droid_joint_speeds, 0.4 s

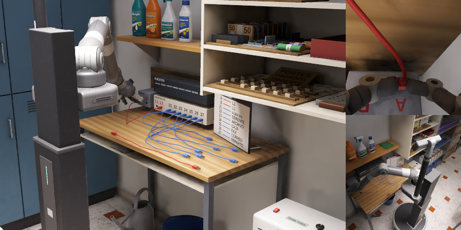R joints -49 69 -3 73 104 -29 -142, 690 499 857, 68 8 -73, -7 100 5, 8, tips 0 -18 158, 30 95 176, 0 13 159, -30 100 174. Torso joints 851. Camera -932 -1673 1544, 63 72 -27, 75 -66 0

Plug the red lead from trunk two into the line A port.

[0.07, 0.05, 0.05, -0.11, 0.06, -0.02, -0.13, 1.00, 0.000, 0.000, 0.000, 0.000, 0.000, 0.000, 0.000, 0.000, 0.000, 0.000, 0.000, 0.000, 0.000]
